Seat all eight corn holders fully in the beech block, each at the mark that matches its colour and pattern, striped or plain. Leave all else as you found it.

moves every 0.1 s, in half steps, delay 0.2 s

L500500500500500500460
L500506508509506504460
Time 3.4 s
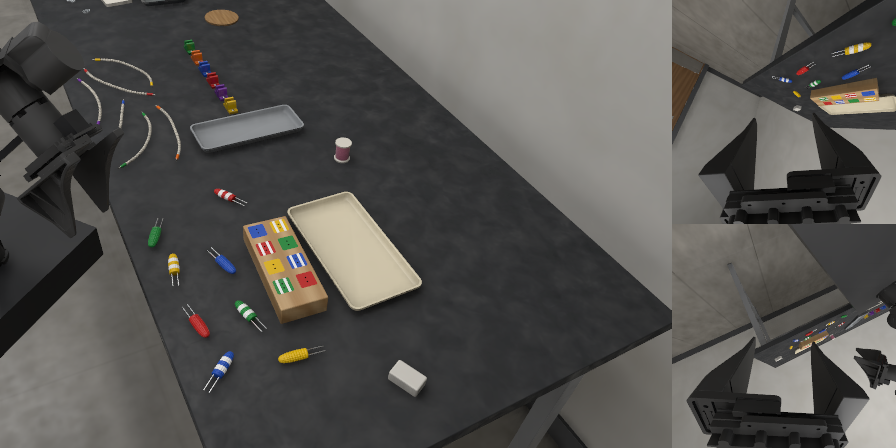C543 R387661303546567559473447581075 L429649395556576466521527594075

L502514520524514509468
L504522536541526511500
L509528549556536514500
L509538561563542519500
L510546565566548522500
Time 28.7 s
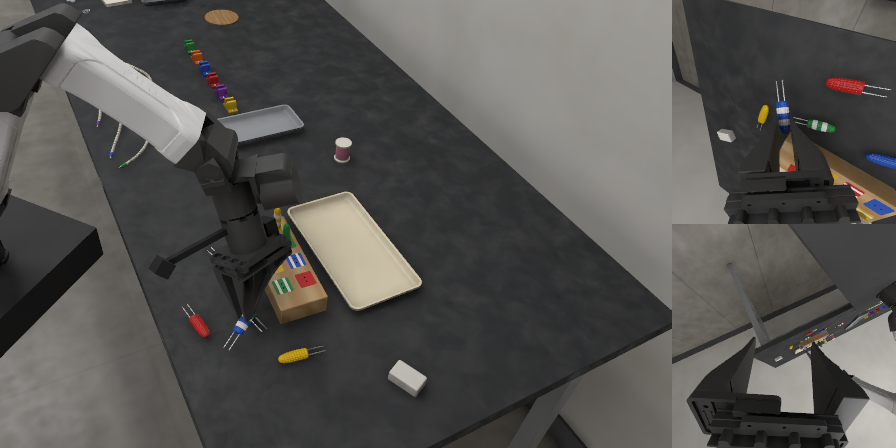C543 R387661303546567559473447581075 L481680386524594475432534565015

L540460581555526443500
L543460583558522445500
L542464581560516448500
L540470579561512452500
L530492573555508461500
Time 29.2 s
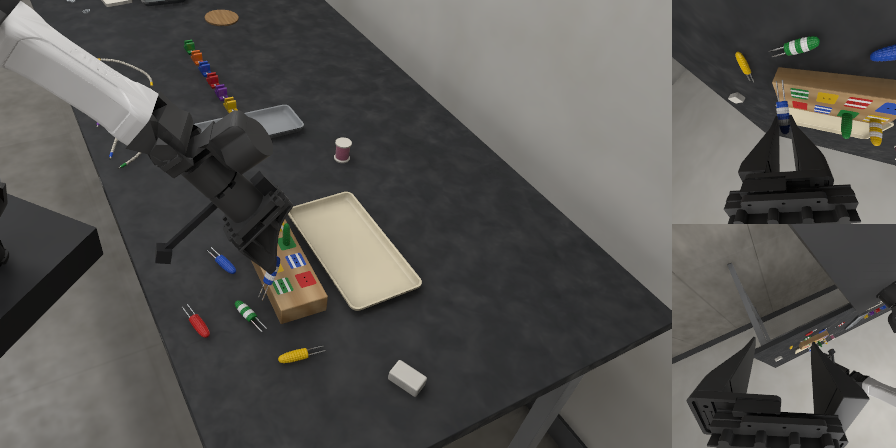C543 R387661303546567559473447581075 L490673404562579502466524591015

L522514563545504472500
L514524546531500483500
L507528531517500492500
L500528518508500498500
L496526511502500502500
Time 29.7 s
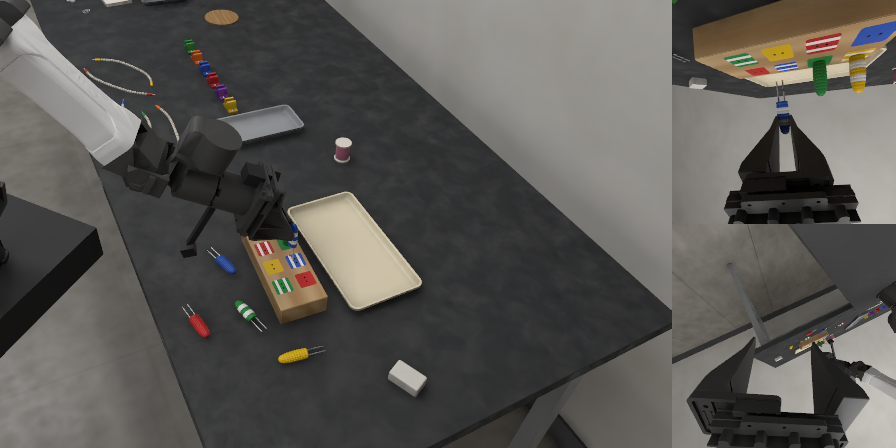C543 R387661303546567559473447581075 L498672419582552524476494597015

hold
L495514505
hold
hold
L498512502
L500514502
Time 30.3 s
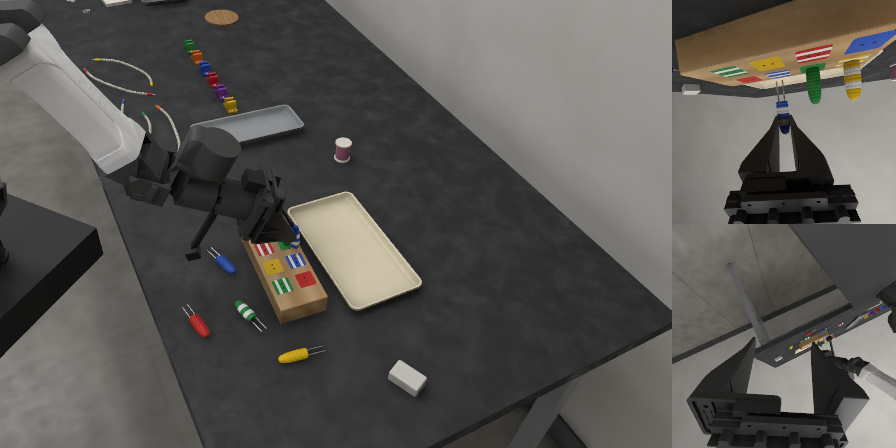C543 R387661303546567559473447581075 L498674420583550525476492597015

L498516502501500504500
L498516502
L498520502501500504500
L497524503499500506500
L494526501
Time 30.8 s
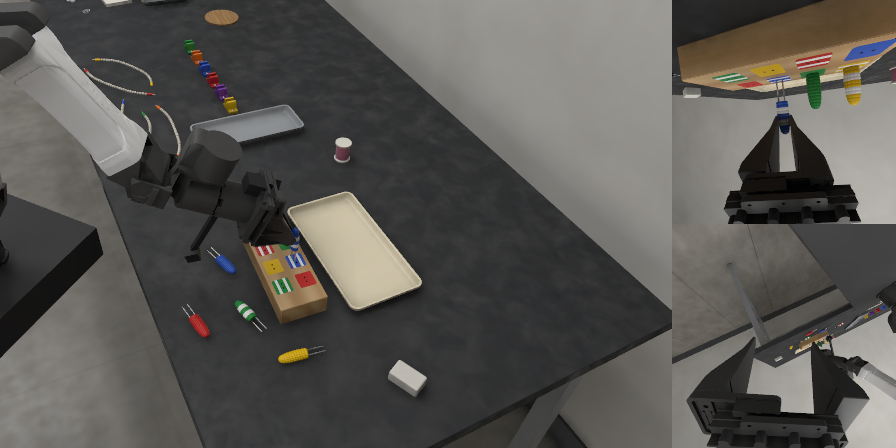C543 R387661303546567559473447581075 L498676420582552525476492597015

L492532500500500510500
L485536499501500512500
L478540501499500516500
hold
L481536498501500514497
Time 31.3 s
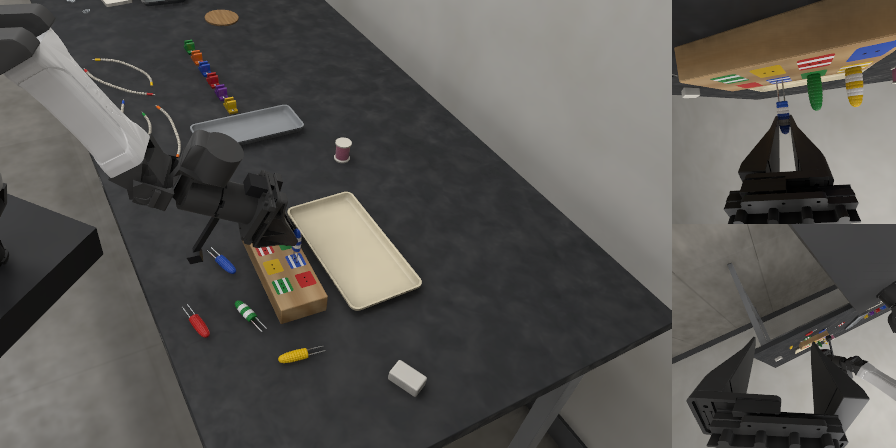C543 R387661303546567559473447581075 L499677420582551525476492597010

hold
L488522503500500508497
hold
hold
hold
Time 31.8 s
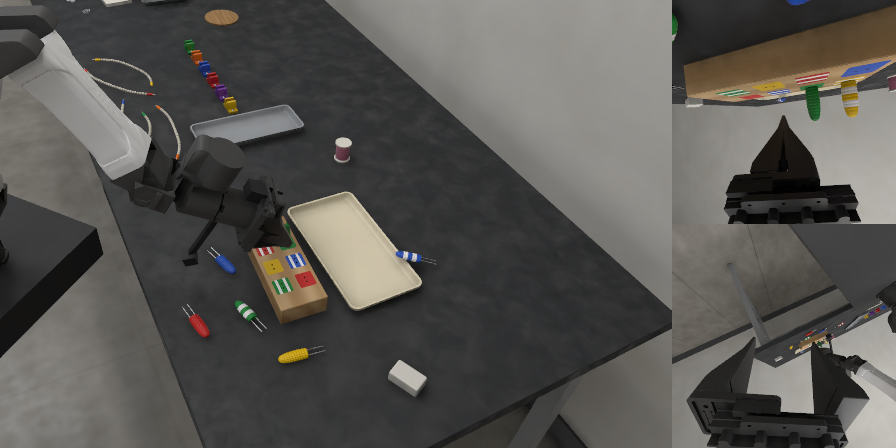C543 R387661303546567559473447581075 L497680420580555525476491597000

L500500500500500500500
hold
hold
hold
hold
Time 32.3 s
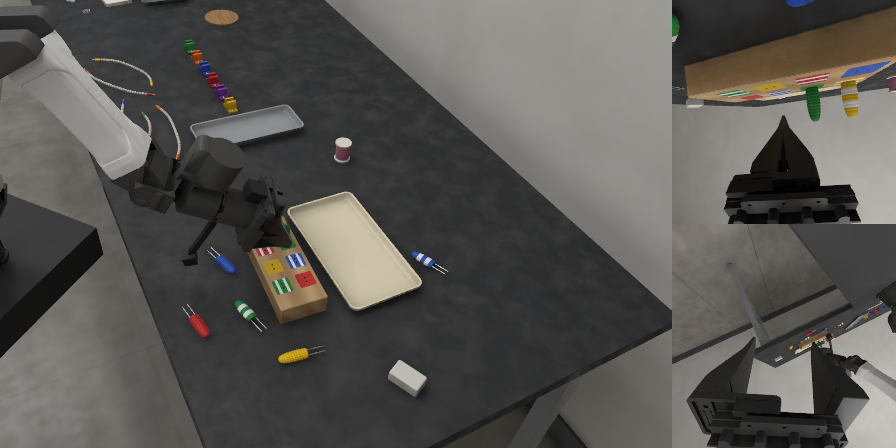C543 R387661303546567559473447581075 L497680420580555525476491597000

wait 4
L503470505
L505440513499502504500
L502410520493502516500
L500398527489502527500
L492410530486504540500
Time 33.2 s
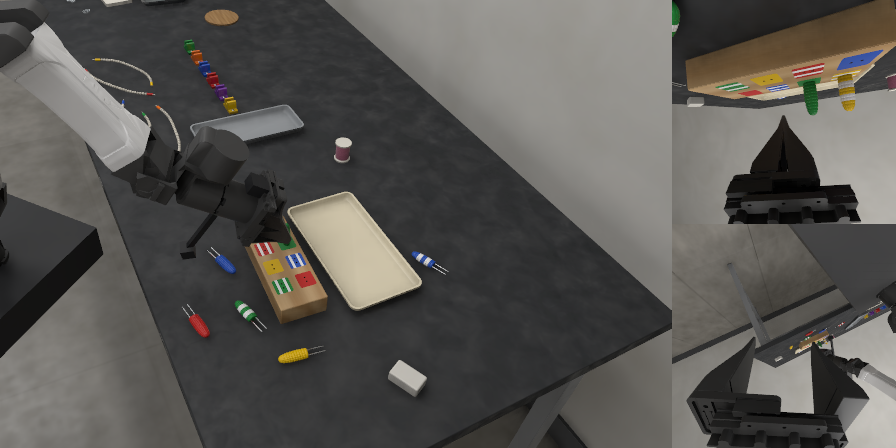C543 R387661303546567559473447581075 L496676421577559524477491597000

L484434530485504546500
L485454526487504542500
L488476519490502531500
L490492512494502520500
hold
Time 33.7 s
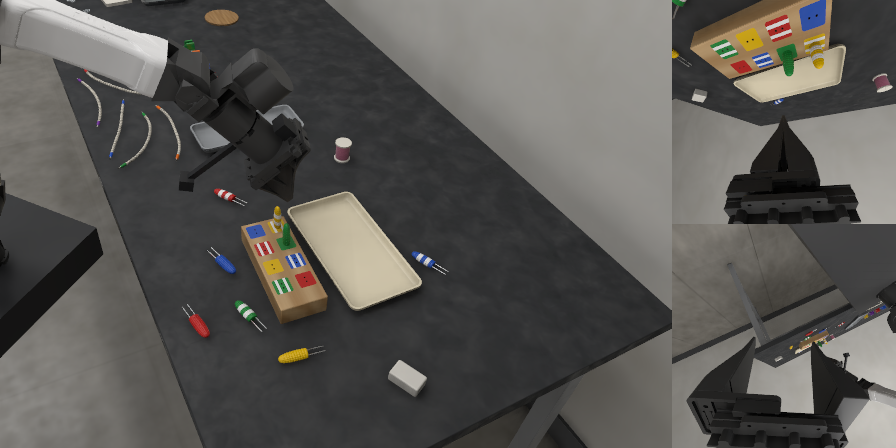C543 R387661303546567559473447581075 L494659426556581515481495598000

hold
hold
L520514524500498498500
L536530545500494498500
L554554570500488498500
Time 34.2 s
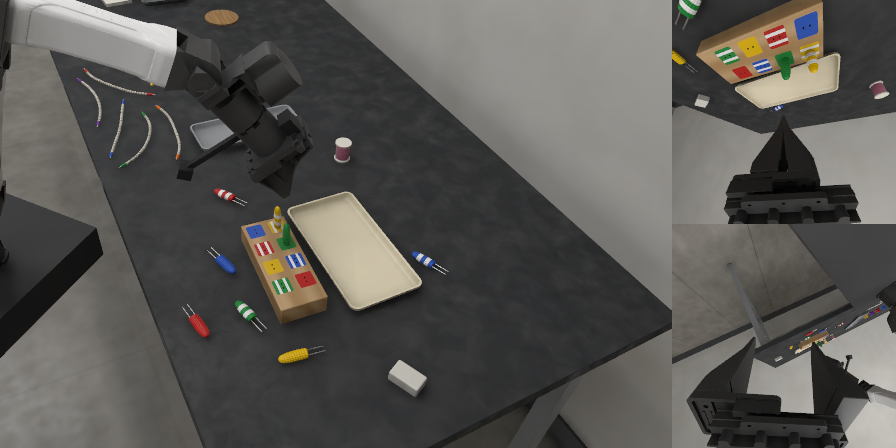C543 R387661303546567559473447581075 L493659427551585513481496598000

L561570583500486498500
L565584592500484498500
L564590595502482498500
L558590586502484498500
L544584572502486498500
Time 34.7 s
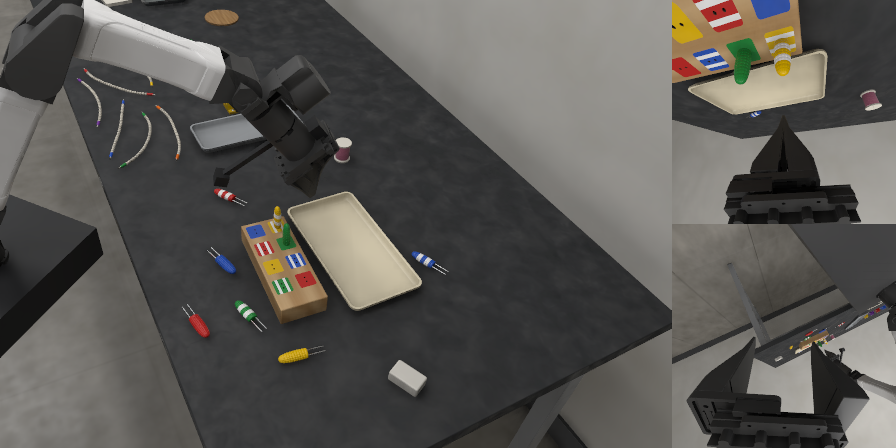C543 R387661303546567559473447581075 L505672444550584519471496596000

L528570553500488500500
L516556537
L502552526500494500500
L491552523500494502500
L484548522500492502500
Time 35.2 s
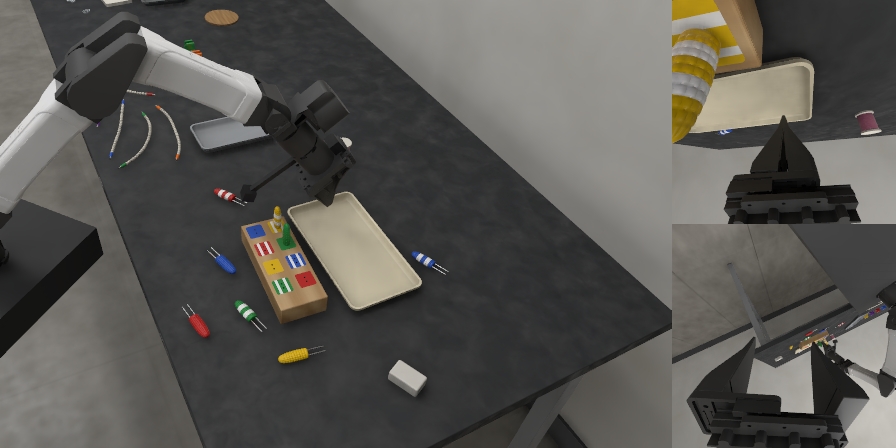C543 R387661303546567559473447581075 L512688456549584523464496593000

L482538522
L483516526500492500500
L486496532502492498500
L481496535500490500500
L476494538500490500500
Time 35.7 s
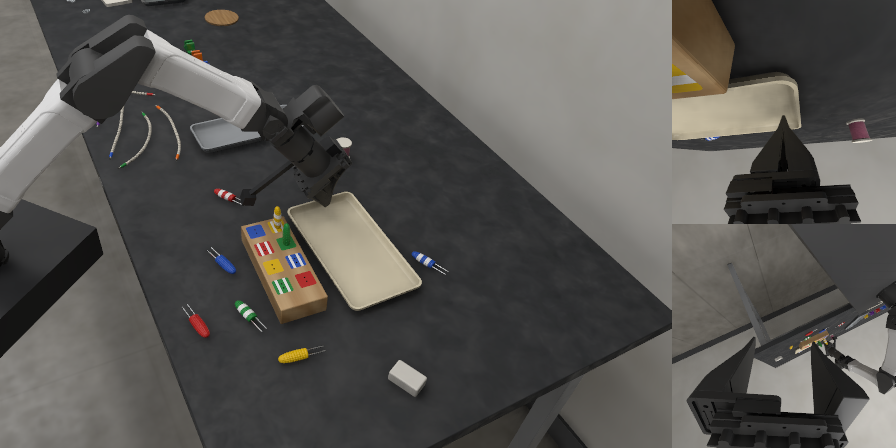C543 R387661303546567559473447581075 L511691461550583525460496592000

L472494543500488500500
L469492548500486500500
L469490554500486498500
L467492554500486500500
L466502552500486502500
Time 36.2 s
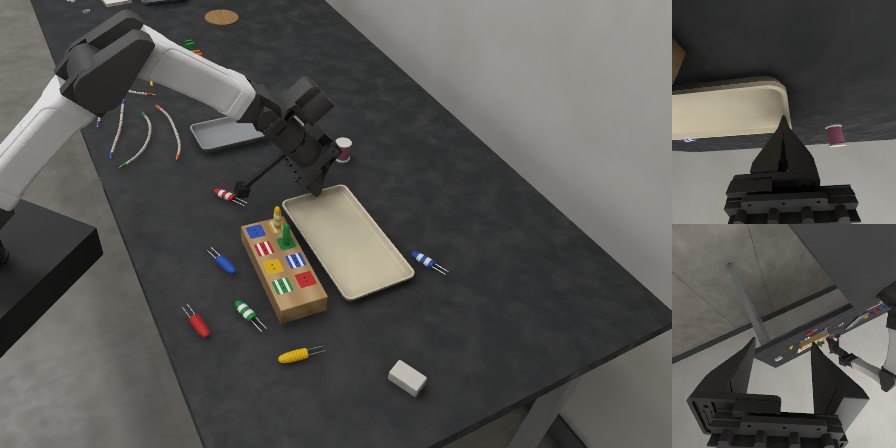C543 R387661303546567559473447581075 L506692469548583529453496588000

L469512548499488504500
L472514539499490504500
L474516532499490504500
L480516523
L488512513
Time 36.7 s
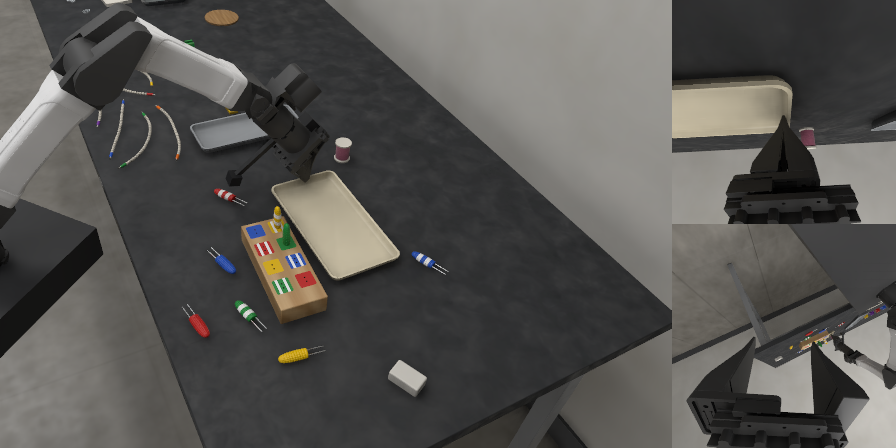C543 R387661303546567559473447581075 L500692479545583532447496584000

L500488500500500502500
L510462492502502500500
L510442490502502498500
L512428487
L514432491
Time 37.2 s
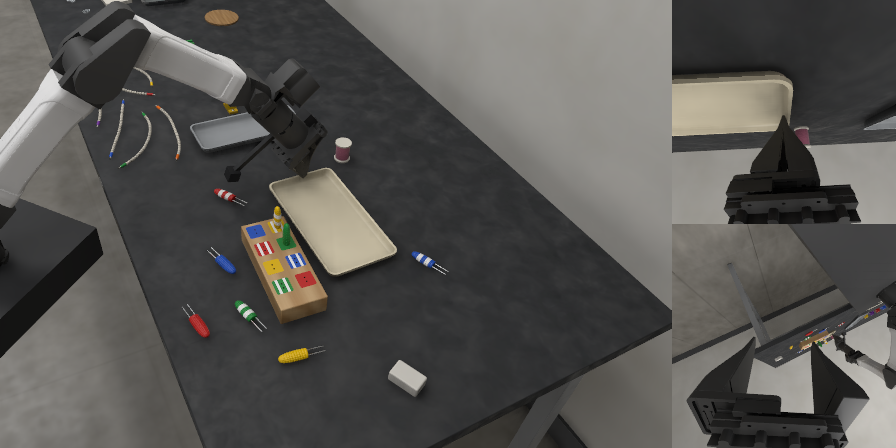C543 R387661303546567559473447581075 L500690479544584531446496584000

L520444496505502493500
L516458499
hold
L506468501503498493532
L492474502490488494500
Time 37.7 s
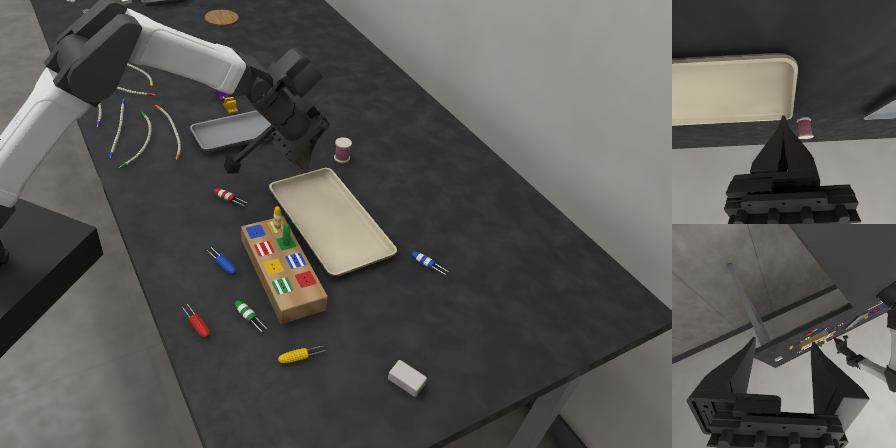C543 R387661303546567559473447581075 L500685478544584531447496585000

L475480497476474493500
L459482490459458492500
L450480488451446490500
L444480486445438492500
L443482482443434494500
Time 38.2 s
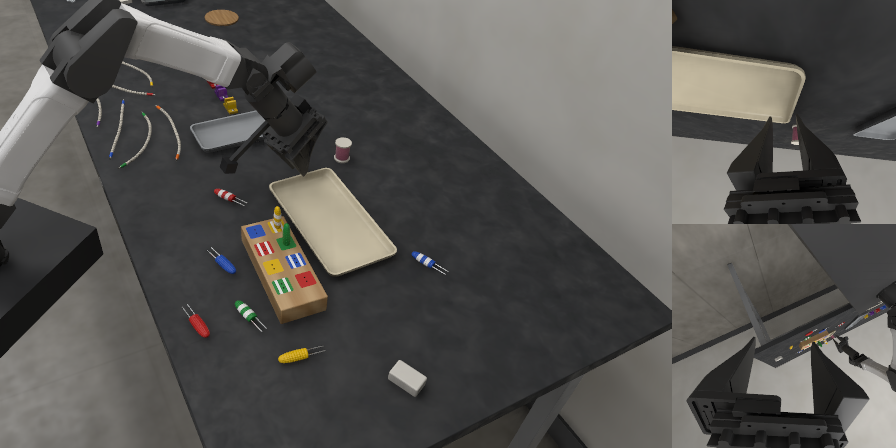C543 R387661303546567559473447581075 L496684476542588523433513573032

L444486479442434496500
L443488475442434498500
L445490475440432499500
L448490477443432500500
L448490479443432500500
